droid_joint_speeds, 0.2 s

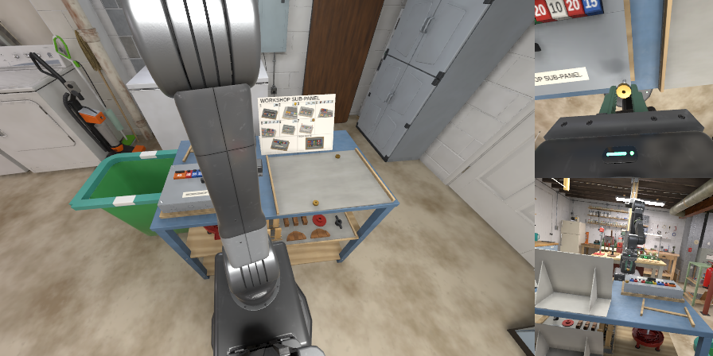R joints -8 16 117 0 47 -167, 364 -24 128, -1 0 -100, -9 -100 0, 25. Torso joints 457. Camera -92 -14 667, 66 -12 -74, -18 -98 0

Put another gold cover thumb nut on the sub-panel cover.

[0.00, 0.11, 0.07, 0.00, -0.18, 0.00, 1.00, 0.000]
